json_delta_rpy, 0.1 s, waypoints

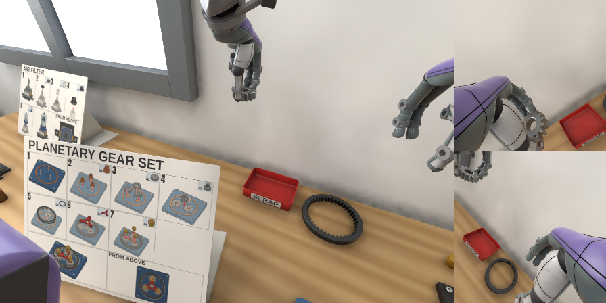R 474 -90 344, 0 0 -100, 96 26 0, 55, tips 15 11 124, 24 82 126, 6 82 125, -10 40 66. L 559 191 341, 0 0 -100, -100 0 0, 42, tips 15 -18 124, 24 -75 125, 6 -75 125, -10 -42 56. Base. Head 26 36. Camera 163 39 495, 72 35 -60, 44 -90 0

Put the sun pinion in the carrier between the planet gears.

{"right": {"position": {"x": -0.8, "y": -1.0, "z": 0.1}, "rotation": {"roll": 0.2, "pitch": -0.3, "yaw": 0.7}, "grip": 0.57, "thumb": {"thumb_x": -0.1, "thumb_y": 0.1, "thumb_z": 0.0}, "index": {"index_x": 0.0, "index_y": 0.2, "index_z": 0.0}, "middle": {"middle_x": 0.0, "middle_y": 0.1, "middle_z": 0.0}, "ring": {"ring_x": 0.0, "ring_y": 0.9, "ring_z": -1.4}}, "left": {"position": {"x": -0.6, "y": -0.7, "z": 0.0}, "rotation": {"roll": 0.0, "pitch": -0.1, "yaw": -0.2}, "grip": 0.28, "thumb": {"thumb_x": 1.1, "thumb_y": -11.0, "thumb_z": -1.4}, "index": {"index_x": -1.0, "index_y": 6.6, "index_z": -0.9}, "middle": {"middle_x": -0.2, "middle_y": 5.7, "middle_z": -1.3}, "ring": {"ring_x": 0.0, "ring_y": 0.0, "ring_z": -0.1}}, "base": {"forward": -7.8, "left": -48.0, "turn_left": 0.1}}
